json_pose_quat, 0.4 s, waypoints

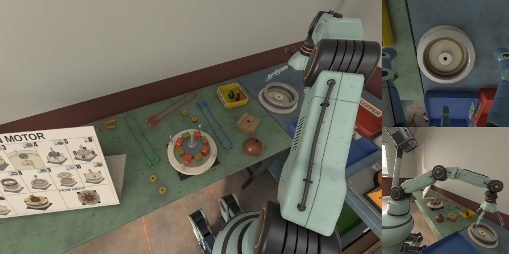R 409 -499 113, 0 1 -100, -51 -86 -1, 142, tips 0 -99 136, 85 50 136, -85 49 136. Base. Head -25 55. Camera 46 179 623, 52 -24 -82, -42 -91 0
{"arm": {"position": [0.409, -0.499, 0.113], "rotation": [0.006, -0.965, 0.262, 0.001], "gripper": 0.142, "thumb": [0.000, -0.099, 0.136], "index": [0.085, 0.050, 0.136], "middle": [-0.085, 0.049, 0.136]}, "base": [0.000, 0.000, 0.000], "head": [-0.437, 0.959]}

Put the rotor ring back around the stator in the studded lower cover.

{"arm": {"position": [0.410, -0.500, 0.097], "index": [0.085, 0.049, 0.136], "middle": [-0.086, 0.049, 0.136]}, "head": [-0.439, 0.958]}
